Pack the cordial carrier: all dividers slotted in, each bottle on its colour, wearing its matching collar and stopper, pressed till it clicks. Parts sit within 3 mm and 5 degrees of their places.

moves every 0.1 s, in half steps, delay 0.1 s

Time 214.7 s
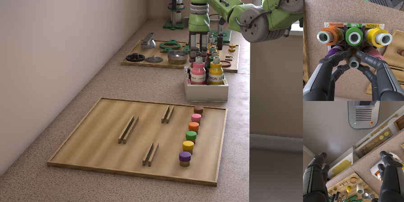C524 R619596612500600500424500435126t518426647i518574647m482574647r482426647e673561565 L538619607501600500499500400011t519513646i518487646m482486646r482514646e574574541

Li502513495m502515494r502486495
Li502513495m502515494r502486494
Li502513495m502515494r502486494
Lt499495498i501507497m501508497r501493497
Lt500501500i500501500m500501500r500500501
L500496498i500499500m500499500r500501500
Lt500501500i500498500m500499500r500501500
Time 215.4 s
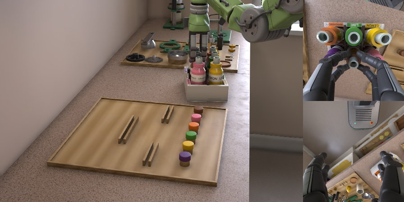C524 R619596612500600500424500435126t518426647i518574647m482574647r482426647e673561565 L538619607501600500499500400013t519515646i518486646m482485646r482516647e574575541

L502488498t500502500i500498500m500498500r500502500
L502470498t500502500i500498500m500498500r500502500
L500450492t500509500i500491500m500491500r500509500
L497440484t499510500i500490500m500490500r500509500
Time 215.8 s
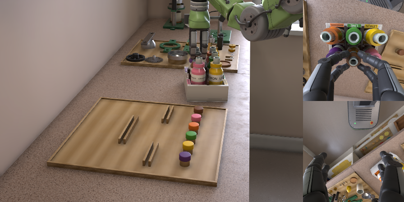C524 R619596612500600500424500435126t518426647i518574647m482574647r482426647e673561565 L538615607501600500499500400019t519517646i518483646m482482647r482518647e574574542

L492448461500506500500t499507500i500493500m500493500r500506500
L488462433500514500500
L487484411498524500500
L486504405498532500500
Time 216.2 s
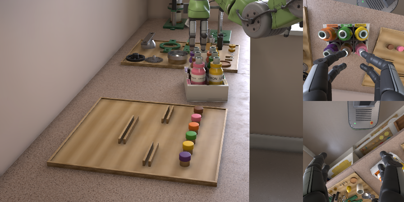C524 R619596612500600500424500435126t518426647i518574647m482574647r482426647e673561565 L536606599500600500495500400035t518526646i518474646m482474647r482526647e574570538

L488520407498538500500
L487530411498540500500
L489536415498540500500
L491542419500538500500
